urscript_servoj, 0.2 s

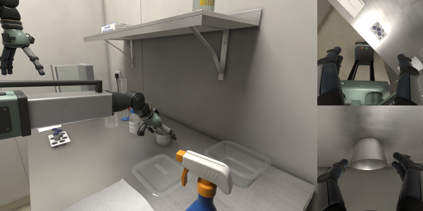R joints 38 84 184 3 -44 -94, 648 -635 45, 52 -37 -77, 58 82 0, 105, tips 0 -62 146, 12 61 147, -12 61 147. L joints -29 116 208 0 -115 119, 549 -103 325, 1 0 -100, 0 -100 0, 126, tips 0 75 145, 12 -74 147, -12 -74 147. Torso joints 688. Camera -37 -704 397, 94 12 -31, 13 -99 0
servoj([0.6700, 1.4643, 0.184, 0.0438, -0.7710, -1.6465]) # right
rq_move(42) # right
set_thumb([0.000, -0.062, 0.146]) # right
set_index([0.012, 0.061, 0.147]) # right
set_middle([-0.012, 0.061, 0.147]) # right
servoj([-0.4990, 2.0175, 0.208, -0.0007, -2.0107, 2.0694]) # left
rq_move(0) # left
set_thumb([0.000, 0.075, 0.145]) # left
set_index([0.012, -0.074, 0.147]) # left
set_middle([-0.012, -0.074, 0.147]) # left
set_torso([0.688])

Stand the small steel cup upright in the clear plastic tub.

servoj([0.6697, 1.4628, 0.185, 0.0432, -0.7690, -1.6458]) # right
rq_move(49) # right
set_thumb([0.000, -0.055, 0.146]) # right
set_index([0.012, 0.055, 0.147]) # right
set_middle([-0.012, 0.055, 0.147]) # right
